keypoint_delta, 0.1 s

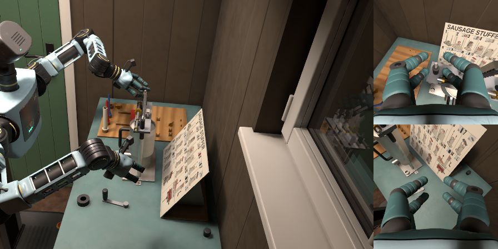R -73 791 850, 43 71 56, 79 0 -61, 28, tips 19 -22 131, 19 22 131, -19 22 131, -19 -23 131. L -88 745 1300, 80 55 24, 29 -1 -96, 27, tips 19 22 131, 19 -21 131, -19 -22 131, -19 22 131. Base. Camera 1870, 7 57 82, 99 -13 0

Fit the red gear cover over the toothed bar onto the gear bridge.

R500494500498500503505500497i500500500m500501500r500500500 L500494501t500500500i500500500m500499500r500500500 B500500500
